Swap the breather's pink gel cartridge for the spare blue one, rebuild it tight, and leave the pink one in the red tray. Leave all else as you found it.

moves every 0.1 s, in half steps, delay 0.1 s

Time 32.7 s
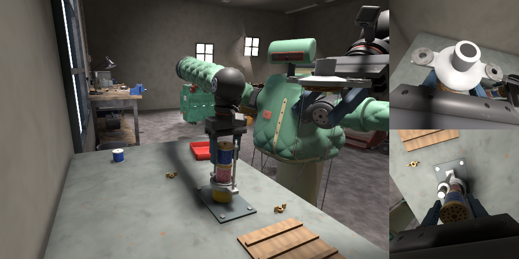C515 R522565398500600500408500460062e493497522 L548517342428562468460500592057e706526368

hold
hold
R503496503500500500480
hold
hold
hold
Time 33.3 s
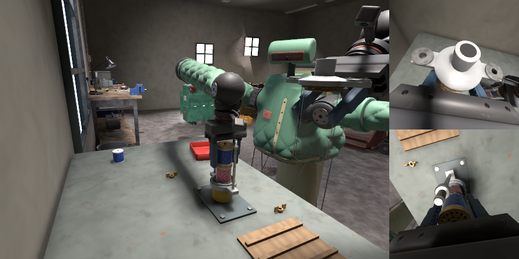C515 R522566398500600500408500460049e493498522 L548517342428562468460500592057e706526368

hold
hold
R500496503500502500493
R500496503500502500504
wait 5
R501470504e511494488
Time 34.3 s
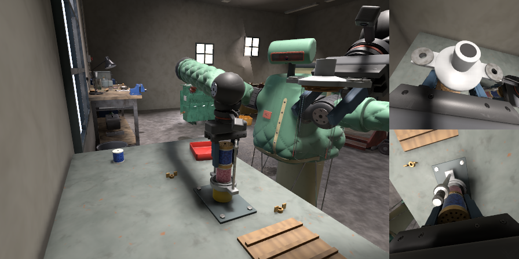C515 R522566398500600500408500461047e493498522 L548517342428562468460500592057e706526367

R501440504e516480491
R503408503e520468493
R498392504e522468492
R485390507e519468497
R466404513e513476502
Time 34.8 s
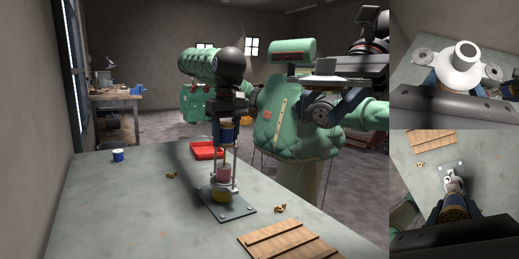C515 R520544398500600500408500461047e496488524 L548517342428562468460500592057e706526367

R436444521
R407476527
R396510532
R396526532
R411548529
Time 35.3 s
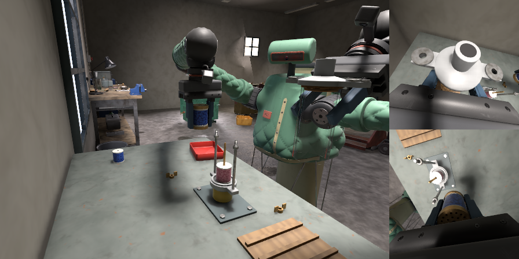C515 R498540405500600500408500461047e490489532 L548517342428562468460500592057e706526367

R429568522
R445588519
R462596514e479560494
R472606511e484560490
R482604507e487562488
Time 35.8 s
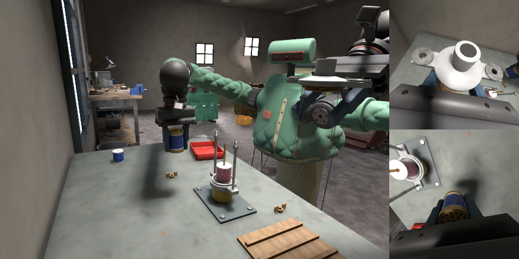C515 R484564408500600500408500461047e482501536 L548517341428562468460500592057e706526367

R491608505e490564482
R498604504
R501584504
R503562503
R500530503
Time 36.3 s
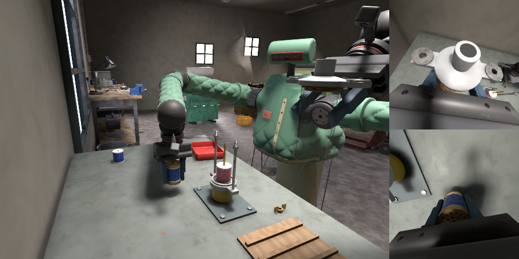C515 R483588409500600500408500460047e479513535 L548517341428562468460500592057e706526367

hold
hold
hold
R501508502
R501520502
R503528503
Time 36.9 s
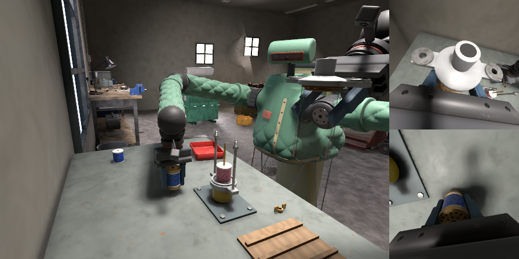C515 R483591409500600500408500461047e479515534 L548517342428562468460500592057e706526368

R501526504500500500515
R500514503
hold
hold
hold
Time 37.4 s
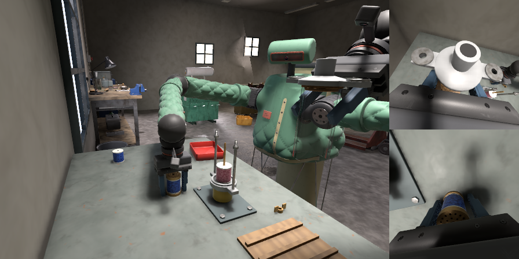C515 R483596409500600501408500461062e479517534 L548517342428562468460500592057e706526367

hold
R503468503
R503438503
R500404503
R501390504e516456491 L504494505
R507382502e519452491
